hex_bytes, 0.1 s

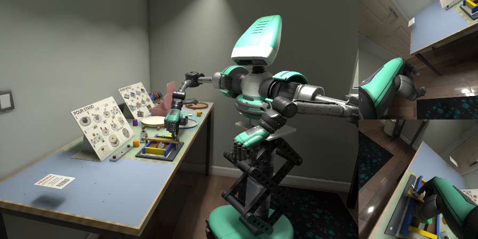R -22 459 1236, 0 100 -1, -33 -1 -94, 22, tips 15 22 124, 15 75 126, 6 43 74, -10 41 66, -22 39 59. L 214 372 733, 0 100 2, 100 0 5, 19, tips 15 -23 124, 15 -71 126, 6 -43 74, -10 -40 66, -21 -39 59. Base. Camera 546, 0 29 96, 100 0 0

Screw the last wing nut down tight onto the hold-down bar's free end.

7FE8047FA800800800EDE8008008007F881E806800800800800800800800800800800800800800800800CC7800800800800800800800800800800800800800800800800800800
